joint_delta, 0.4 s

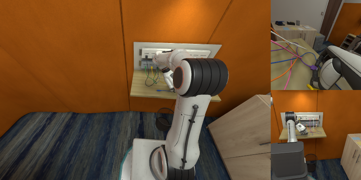R joints -3 20 97 -72 115 127, 533 -140 882, 13 -34 -93, -85 -52 7, 6, tips 24 46 154, 26 82 157, 9 64 90, -14 61 80, -32 59 73. Torso joints 353. Base. Camera 20 162 1418, 67 4 -74, 7 -100 0

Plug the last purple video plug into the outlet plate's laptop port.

R491501498502507501494t501503499i500495498m500500500r499500500l500500500 B500500500
